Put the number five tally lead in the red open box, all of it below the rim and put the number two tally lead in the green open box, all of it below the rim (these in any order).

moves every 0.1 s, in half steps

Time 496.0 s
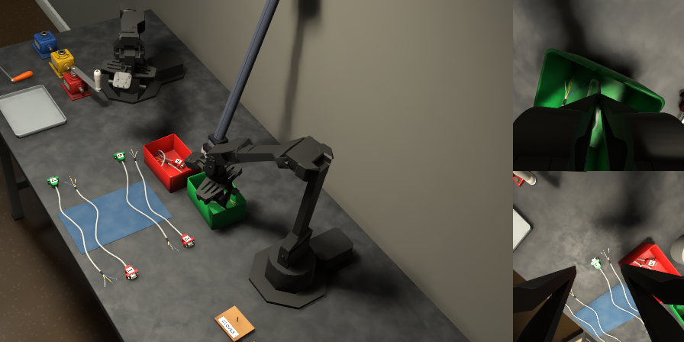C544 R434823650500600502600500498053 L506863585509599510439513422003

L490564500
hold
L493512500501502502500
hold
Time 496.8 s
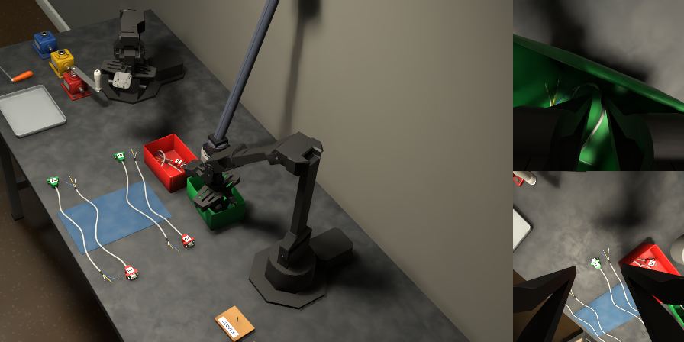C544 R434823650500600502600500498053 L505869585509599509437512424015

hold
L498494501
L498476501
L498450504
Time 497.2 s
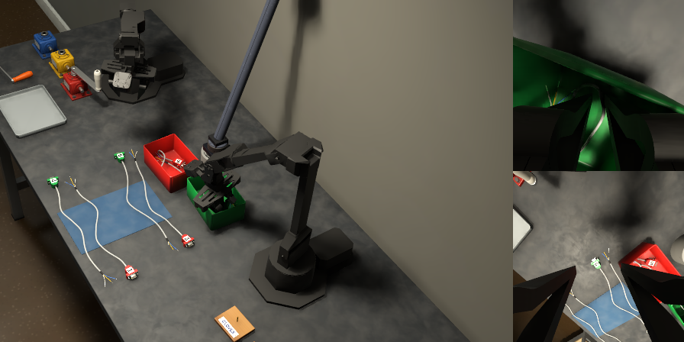C544 R434823650500600502600500498053 L505869585510599508437512424015

L493408507
L488372514
L486350515503498505500
L489342505502492506516
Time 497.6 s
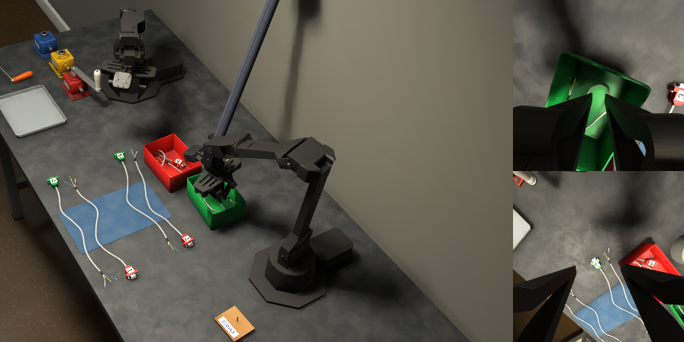C544 R434823650500600502600500498053 L505852585510599507438512423015

L492348474499478508500
L493362439495464511528
L491378404492450513500
L487394389490442514517
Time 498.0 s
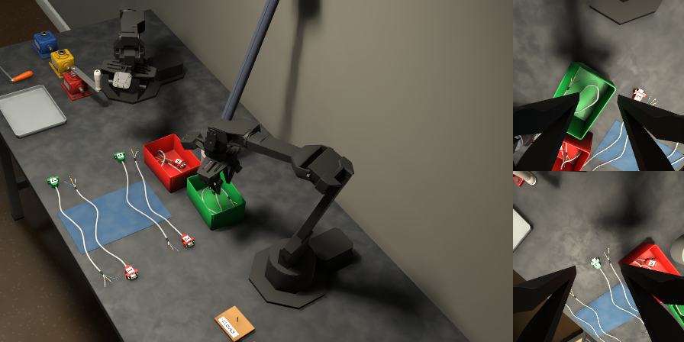C544 R434823650500600502600500498053 L505833575506600504454506411049

L488414400490448514500
L492432423494460512500
L494452453497476510500
hold
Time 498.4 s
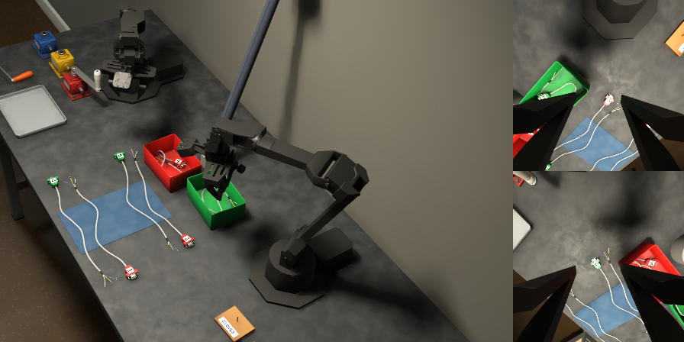C544 R434823650500600502600500498053 L504825563503600499473500404053

hold
hold
hold
hold
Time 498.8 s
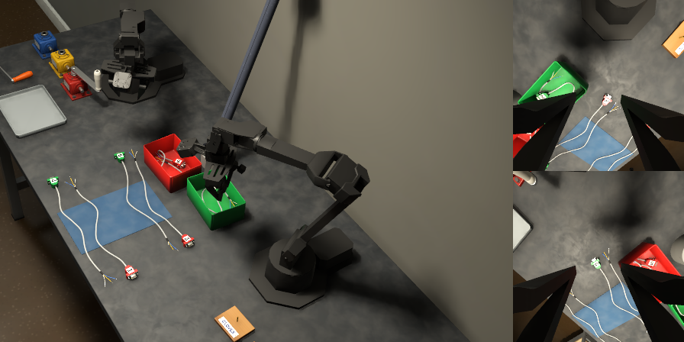C544 R434823650500600502600500498053 L504824562503600499474500403053

hold
hold
hold
hold
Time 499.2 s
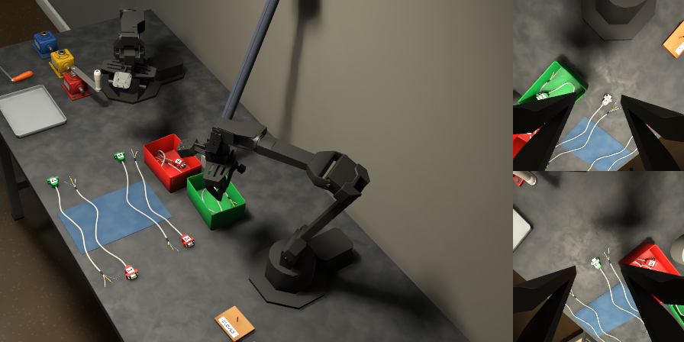C544 R434823650500600502600500498053 L504824562503600499474500403053

hold
hold
hold
hold
hold
hold
hold
hold
hold
L493484500
done
